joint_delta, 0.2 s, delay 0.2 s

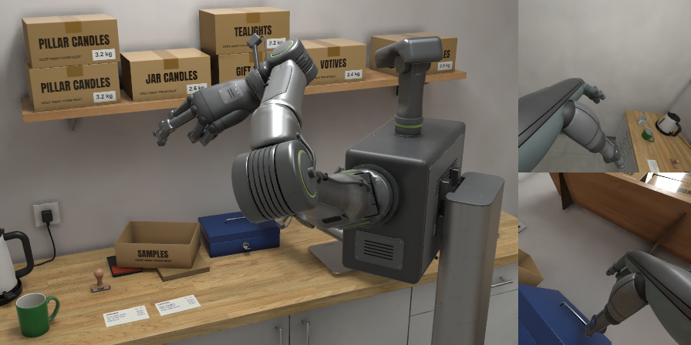R joints 5 10 108 -39 -25 40, 699 -366 191, 81 -27 -52, 53 -5 85, 75, tips 17 -8 148, 18 119 150, 8 52 88, -12 48 78, -26 46 71. L joints 67 115 142 -80 105 -45, 364 431 696, 66 -18 -73, -34 -94 -8, 114, tips 18 13 147, 28 -124 148, 8 -124 149, -12 -48 79, -26 -46 71. Torso joints 922. Camera -350 1379 1029, 48 -81 -34, -86 -50 -1

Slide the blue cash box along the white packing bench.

R558549508712277579501t500500500i500500500m500500500r500500500l500500500 L497506500501493499500t500500500i499500500m500500500r500500500l501500500
